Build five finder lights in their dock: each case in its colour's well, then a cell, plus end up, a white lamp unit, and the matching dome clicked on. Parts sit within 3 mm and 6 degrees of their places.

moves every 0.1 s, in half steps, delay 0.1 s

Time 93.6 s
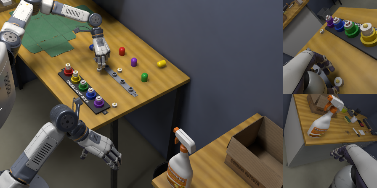C544 R479776457500600500599500487096t515488623i521606624m504606625r487607622l472604602e403772412 L462840661500600500461500592034t515478624i524428626m507429625r490460566l478461560e381765680

hold
hold
L500516500
L500534500t500495500i500506499m500504500
L500546500
L499542502i500506500m500504500
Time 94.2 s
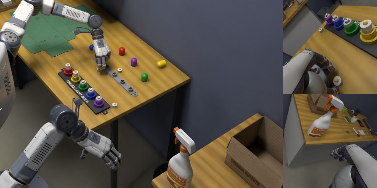C544 R479776457500600500599500487096t515488623i521606624m504606625r487607622l472604602e403772412 L463843661500600500462500592032t515477624i524430626m507429625r490460566l478461560e382766680

L500526500t500496500i500504500m500505500
Lt500496500i500504500
Li500505500m500505500
Lt500501500i499500500m500505500
Lm500505500
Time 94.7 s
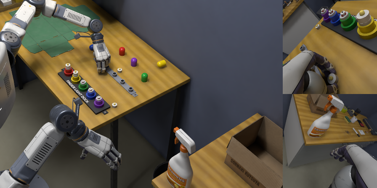C544 R479776457500600500599500487096t515488623i521606624m504606625r487607622l472604602e403772412 L462849661500600500462500592019t515471625i524437626m507437625r490460566l478461560e383767680

Lt500495499i499502499m500500499
Lt501488498i500506499m500501499r500499498l501499498
Li500505499r500500497
Li499505499m499503499r500500497l501499497
Lt501491497i499506498m499504498r500500497
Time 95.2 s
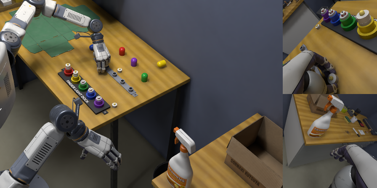C544 R479776457500600500599500487096t515488623i521606624m504606625r487607622l472604602e403772412 L462849661500600500462500592017t515470624i524437626m507437625r490459564l479461558e383767680

Lr500500497l500500498
L498492495t501490497i499507498m500504498r500500497l500500498
L493478485500504500500r500500497l500500498
L485462465500514500500t501489497l500499498
L474452440500524500500r500499497l500499498
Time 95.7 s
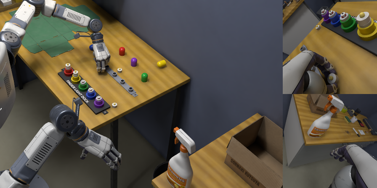C544 R479776457500600500599500487096t515488623i521606624m504606625r487607622l472604602e403772412 L462846660500600500463500593017t515470624i524438625m506438624r490460560l479460554e381765680

L468448423500530500500l500499498
L463448413500534500500
L461448408500536500500
L459450405500536500500r500499499l500499499
L459456407499536502500t501488497i499508498m500504499
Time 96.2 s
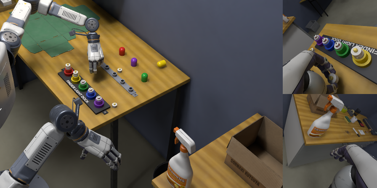C544 R479776457500600500599500487096t515488623i521606624m504606625r487607622l472604602e403772412 L454835643501600500486500599017t515470624i524438625m506438624r490459557l478459552e378763680

L462464410499534502500r500499499
L467482425499530502500t501487496r499499499
L478504448500520500500i498508497m500505498
L488516473498512499500
L496514488r500499500
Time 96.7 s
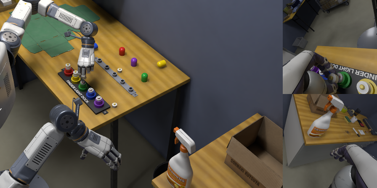C544 R479776457500600500599500487096t515488623i521606624m504606625r487607622l472604602e403772412 L446829623500600501512499599016t515469624i524438625m506438625r490458556l478458551e381764680

hold
L500500500
hold
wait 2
L502504501503500503500
L503510499504500506500
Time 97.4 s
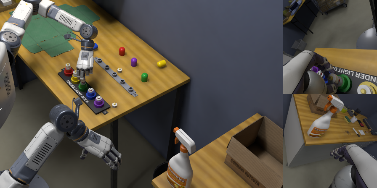C544 R479776457500600500599500487096t515488623i521606624m504606625r487607622l472604602e403772412 L445830622501600500513500599016t515470624i524438625m506438625r490457556l478458551e381764680

L503514499
L501516498
L498518499
L498518499
L500512500
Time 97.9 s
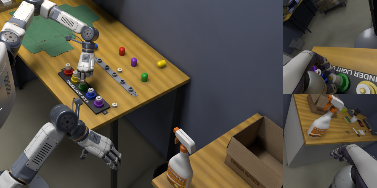C544 R479776457500600500599500487096t515488623i521606624m504606625r487607622l472604602e403772412 L446834622498600502513498599016t515470624i524438625m506438625r490457556l478458551e383766680

hold
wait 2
Lt501493498i499504499m500502499
Lt500501500i500501500m500501500
Lt500502500i500498500m500498500
Lt500504500i500496500m500496500
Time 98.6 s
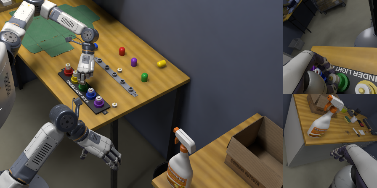C544 R479776457500600500599500487096t515488623i521606624m504606625r487607622l472604602e403772412 L446835622498600502513498599019t515472624i524437625m506438625r490457556l478458551e384766679

Li500496500m500495500
Li500496500m500496500r500501501l500500501
Lm500497500r500502503l501502503
Lr500503504l501503504
L500490500t500504500i500496500m500496500r500501506l500501504
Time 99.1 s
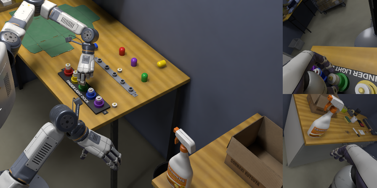C544 R479776457500600500599500487096t515488623i521606624m504606625r487607622l472604602e403772412 L446835622498600502513498599027t515475624i524432625m506432625r490459559l478460554e384766679

L500470500r500501505l500500503
L511456510500494500500r500501503l500500503
L532452528500482500500r500500502
L553470548500472500500r500500502
L568492560501464498500l501500501
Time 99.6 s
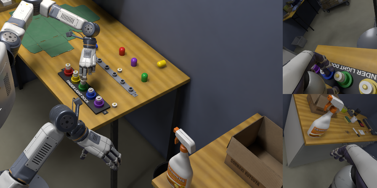C544 R479776457500600500599500487096t515488623i521606624m504606625r487607622l472604602e403772412 L451826626498600502504498600034t514478624i524428625m507429625r490460565l478460558e382765680

L574514566499462497500l501500501
L576522567498460499500r500500501
L575524569500462500500l500501501
L577526570501460498500
L575526569501460498500
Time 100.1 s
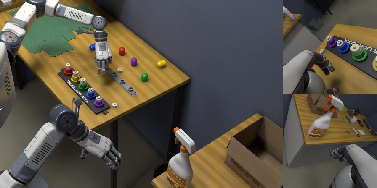C544 R479776457500600500599500487096t515488623i521606624m504606625r487607622l472604602e403772412 L469831643498600500472499596034t514478624i524428625m506429625r490460566l478461559e388768679

L576526567501460498500
L572526566501462498500
L571528563501464498500
L560528553501468498500e535512491
L545528539501476498500
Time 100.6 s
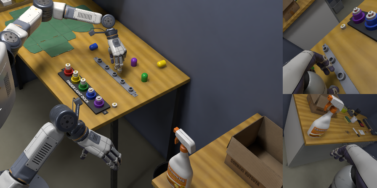C544 R479776457500600500599500487096t515488623i521606624m504606625r487607622l472604602e403772412 L485837657499600499446500584034t514478624i524428625m506429625r490460566l478461560e395771677

L526520524501486498500
L509512510
hold
hold
L501518498503500499500
L501534498t501496500i500504500m500504500
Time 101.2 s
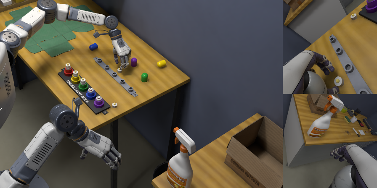C544 R479776457500600500599500487096t515488623i521606624m504606625r487607622l472604602e403772412 L489840661500600499439500579034t514478624i524428625m506429625r490460566l478461560e399773676

L501546498
L500540500t500496500i500504500
L499528502t500497500i500505500m500504500
L500510500501500498500t500497500
Lt500497500i500505500m500504500
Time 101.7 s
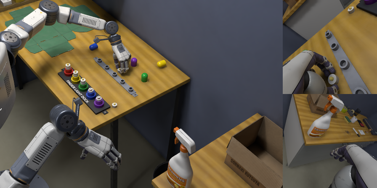C544 R479776457500600500599500487096t515488623i521606624m504606625r487607622l472604602e403772412 L489849661500600500439500579024t515473624i524435625m506434625r490460566l478461560e401775675

Lt500497500i500505500m500504500
Lt500497500i500505500m500504500
Lt500501500i500499500m500504500
Lt500497499i500502499m499500500
Lt501491498i499504499m500502499r500499498l501499498
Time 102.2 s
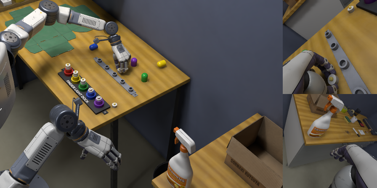C544 R479776457500600500599500487096t515488623i521606624m504606625r487607622l472604602e403772412 L489849661501600501439500579020t515473624i524438626m506439625r490460566l478461560e400775675

Lt501488497i499506498r500500497
Lt501490498m500503499r500500497l501499497
Lt501490498i499506498m500505498r500500497
L499488497500502500500r500500497l500500498
L496468494r500500497l500500498
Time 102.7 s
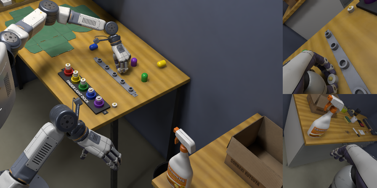C544 R479776457500600500599500487096t515488623i521606624m504606625r487607622l472604602e403772412 L489849661501600501439500579017t515471624i524439625m506438625r490460562l479460556e400775675

L485446476500510500500t501489497r500500497l500500498
L467436450500522500500i499506498l500499498
L451440421500532500500r500499497l500499498
L438456404500538500500i499507498m499505498l500499498
L435470396499542502500t501487496m499506497l500499498
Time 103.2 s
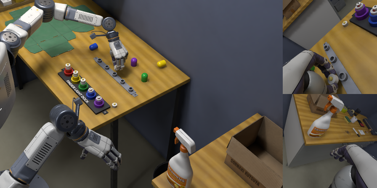C544 R479776457500600500599500487096t515488623i521606624m504606625r487607622l472604602e403772412 L482836650501600501452500588016t515470624i524439625m507438625r490459558l478459553e394771677

L435478394499544502500i499508498r500499499
L435480394499544502500
L434482394497544501500i498508498r500499499
L435482396497542501500
L436484399497542501500
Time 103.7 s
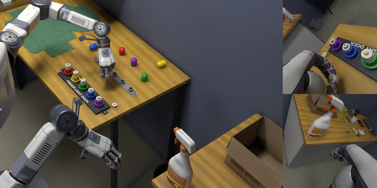C544 R479776457500600500599500487096t515488623i521606624m504606625r487607622l472604602e403772412 L467831625501600501486500599015t514470624i524439626m506439624r490458557l478458551e392770678

L446492413500536500500m500505498r499499499
L458502432500528500500
L474508459499516502500
hold
L497502497
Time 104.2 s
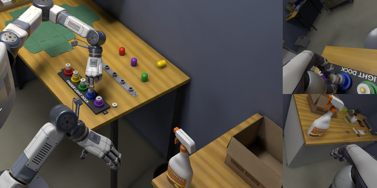C544 R479776457500600500599500487096t515488623i521606624m504606625r487607622l472604602e403772412 L456830608501600500509500600016t514470624i524439626m506439624r490457556l478458551e395771677

hold
hold
L502504501497500503500
L502510501494500504500
L502516501
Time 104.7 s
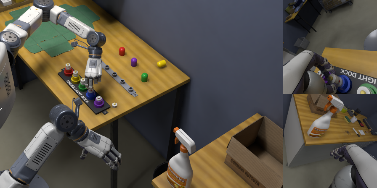C544 R479776457500600500599500487096t515488623i521606624m504606625r487607622l472604602e403772412 L456831608499600498509502600016t514470624i524439626m506439624r490457556l478458551e396772677

L500518500
L500516500
L500516500
hold
L500506500
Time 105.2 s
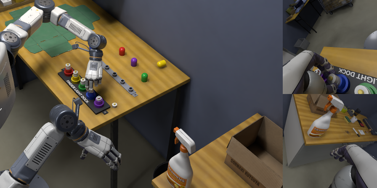C544 R479776457500600500599500487096t515488623i521606624m504606625r487607622l472604602e403772412 L456834608498600497509503600016t514470624i524439626m506439624r490457556l478458551e396772677

Le502494501
hold
Lt503487497i498509497m500505499
hold
Lt501494498i499505498m500502499
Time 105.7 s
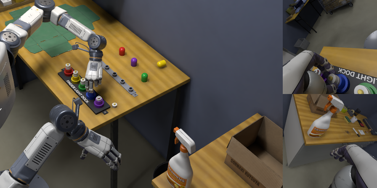C544 R479776457500600500599500487096t515488623i521606624m504606625r487607622l472604602e403772412 L456835608498600497509503600016t515470624i524439626m506439625r490457556l478458551e396772677

Lt499500500i501500500m500500499
Lt499502500i500498500m500497500
Lt500503500i500495500m500495500
Lt500504500m500495500
Li500495500r500500501
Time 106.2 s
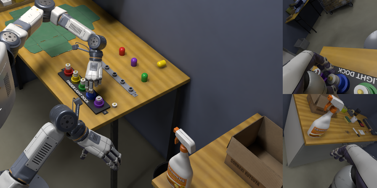C544 R479776457500600500599500487096t515488623i521606624m504606625r487607622l472604602e403772412 L456835608498600498509503600022t514473624i524436626m506435624r490457556l478458551e396772677

Lt500501500i500496500m500498501r500503503l500500503
Lt501500500m500498501r500502506l501502505
L500488500t501503500i500496500m501495501r500501504l500501503
L500468500r500500503l501502504
L520454492500496500500r500500502
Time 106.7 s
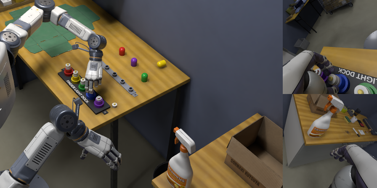C544 R479776457500600500599500487096t515488623i521606624m504606625r487607622l472604602e403772412 L456834608498600497509503600031t515476624i524430626m506430625r490460561l478460555e396772677

L550460477500490500500m500499500l501501503
L581482463501482498500r500500502
L601510455503478499500r500500502l500500502e577520468
L603534456503476499500r500500502
L596548457503478497500r500500502
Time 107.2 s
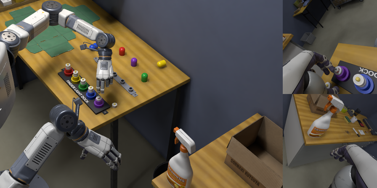C544 R479776457500600500599500487096t515488623i521606624m504606625r487607622l472604602e403772412 L474830600499600498496502600034t515478624i524428626m506428626r490460565l478461559e410775671

L575554467503482497500
L548552479
L524540492501494498500
L508522496
hold
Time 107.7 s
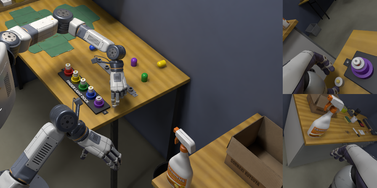C544 R479776457500600500599500487096t515488623i521606624m504606625r487607622l472604602e403772412 L485840595500600500487500599034t515478624i524428626m506428626r490460566l478461560e419780665

hold
hold
L500516500
L499534502t500496500i500506500m500505500
L499546502
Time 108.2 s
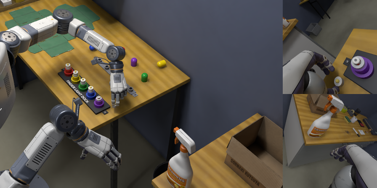C544 R479776457500600500599500487096t515488623i521606624m504606625r487607622l472604602e403772412 L485842595501600500487500599034t515478624i524429626m506428626r490460566l478461560e419780665

L499542502t500496500i500506500m500506500
L500526500t500496500i500506500m500506500
L500510500i500506500m500506500
Lt500496501i499506500m500506500
Lt500501500i499507499m500506499
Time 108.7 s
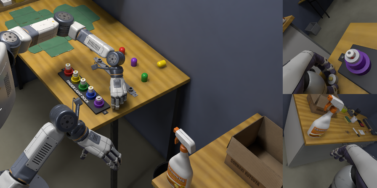C544 R479776457500600500599500487096t515488623i521606624m504606625r487607622l472604602e403772412 L485849595501600500487500599019t515473625i524439626m506438626r490460566l478461560e419783664

Lt500497499i499503499m500502499
Lt501490497i499503498m500503498r500500498l501500498
Lt502483495i499504498m500503498r500500497l501500497
Li499506498m499505498
Lt501485496i499508498m499507497r500500497l501500497
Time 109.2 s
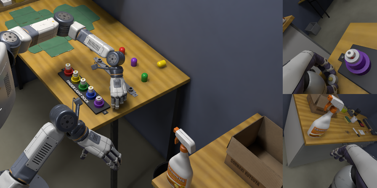C544 R479776457500600500599500487096t515488623i521606624m504606625r487607622l472604602e403772412 L485849595501600500487500599017t515471624i524440625m507439625r490460564l479461558e419783664

Lt501487497r500500497
Ll501500498
L496488501500502500500r500500497l500500498
L487468500500506500500
L471440498500514500500t501486496i499507498r500499497l500500498e489472513
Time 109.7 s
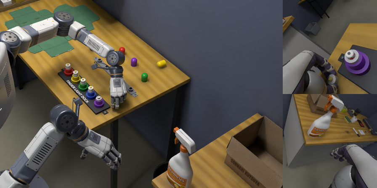C544 R479776457500600500599500487096t515488623i521606624m504606625r487607622l472604602e403772412 L485847595500600500487500599016t515471624i524440626m506440625r490460560l479461554e419783664

L451416495500524500500
L434408496499532502500
L424412494499536502500r500499499l500499499
L432444495501532503500
L455492497502522501500
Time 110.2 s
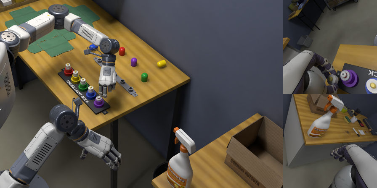C544 R479776457500600500599500487096t515488623i521606624m504606625r487607622l472604602e403772412 L470827594501600500512500599016t515471624i524441626m506440625r490459557l479460552e413775669

L477522498r500499499l500499499
L492522499499504502500
hold
Lm500506498r499499499l500499499
hold
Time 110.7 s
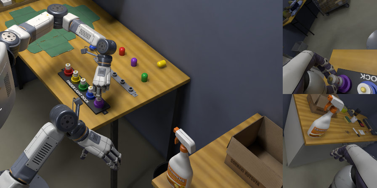C544 R479776457500600500599500487096t515488623i521606624m504606625r487607622l472604602e403772412 L467830594500600500517500599016t515471624i524441626m506440625r490458556l478459551e412776669

hold
L500504500502500501500
L501510498
L499514497502500501500
L501516498
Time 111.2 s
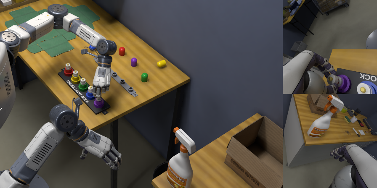C544 R479776457500600500599500487096t515488623i521606624m504606625r487607622l472604602e403772412 L467832594499600501517499599016t515471624i524440626m506439626r490457556l478458550e413776669

L500518500
L500518500
hold
L500504500
hold
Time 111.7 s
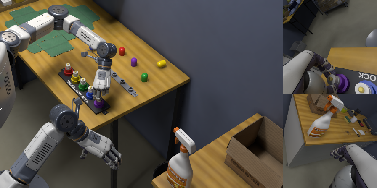C544 R479776457500600500599500487096t515488623i521606624m504606625r487607622l472604602e403772412 L466834594499600501517499599016t515471624i524440626m506439625r490457556l478458550e413777669

hold
Lt501493499i499504499m500503499
Lt500501500i500501500m500501500
Lt500502500i500498500m500498500
Lt500503500i500495500m500495500
Lt500505500i500490500m500491500r500501502l500501501
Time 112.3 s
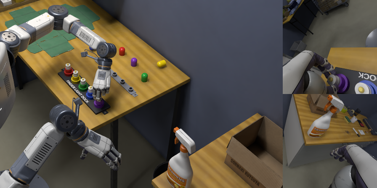C544 R479776457500600500599500487096t515488623i521606624m504606625r487607622l472604602e403772412 L466835594499600501517499599020t515474624i524439626m506438625r490457556l478458550e413777669

Lt500504500m500493500r500502506l501502505
Lt501500500i500496500m500497500r500501504l501501504
Lt500498500r500501503l501501506
L500486500t500506500i499493500m500493500r500501505
L500464500l500501504
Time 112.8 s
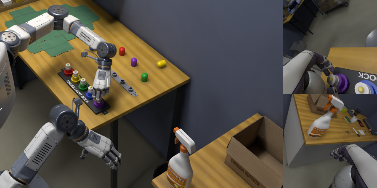C544 R479776457500600500599500487096t515488623i521606624m504606625r487607622l472604602e403772412 L466835594499600501517499599030t515476624i524431626m506431625r490459561l478460556e413777669

L517450517500492500500t500506500r500500504
L545452541500480500500
L572472568500470500500e497486503
L588494582500464500500l501500500e499488502
L594514588500460500500
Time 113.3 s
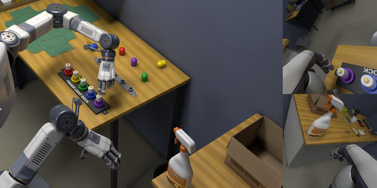C544 R479776457500600500599500487096t515488623i521606624m504606625r487607622l472604602e403772412 L474826600500600501506499600044t515483624i523424626m506424626r490460566l478461559e412775670

L595520586500458500500
L595520586501460498500
L593520586501460498500
L595520586501460498500
L595522586501458498500
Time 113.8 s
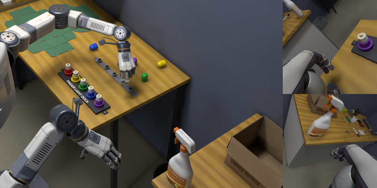C544 R479776457500600500599500487096t515488623i521606624m504606625r487607622l472604602e403772412 L498830623499600500470500595044t515483624i523424626m506424626r490460566l479461559e417776666

L593524584501460498500
L590526583501462498500
L577526570501468498500e551510457
L558528552503476499500e539506461
L534522529503484499500
